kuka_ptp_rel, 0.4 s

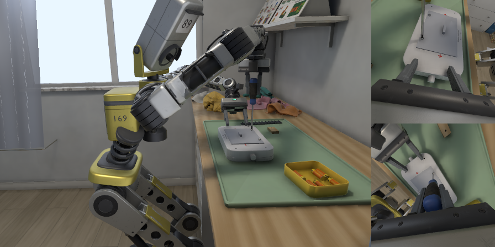R joints 126 0 -99 68 127 -95 -1, 414 58 210, 0 0 -100, 93 -36 0, 29. L joints 108 71 -113 119 136 -50 -63, 372 142 63, 0 -77 -63, -100 0 0, 70. Torso joints 232. Base. Camera 136 -999 383, 1 96 -27, 100 -2 -2

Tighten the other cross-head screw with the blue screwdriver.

R: PTP_REL {A1 4.49, A2 -0.92, A3 -7.06, A4 -0.06, A5 6.90, A6 3.67, A7 46.69}
R: GRIP(0.3)
